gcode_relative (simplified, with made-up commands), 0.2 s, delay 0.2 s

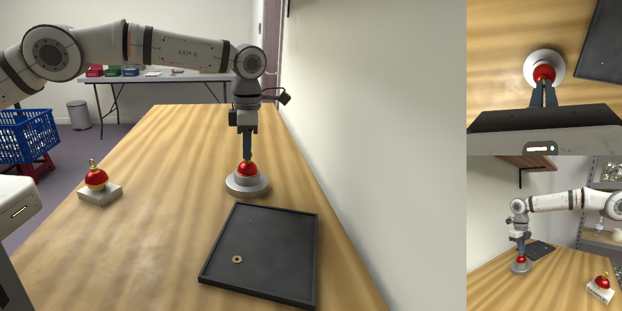R 743 264 975, 0 1 -100, 11 -99 -1, 4. Camera 803 -369 1272, -13 89 -43, 99 14 -1

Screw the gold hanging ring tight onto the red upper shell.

G91 G1 X-0.4 Y-0.5 Z-6.2 A-0.5 B0.2 C-22.9 S0.0
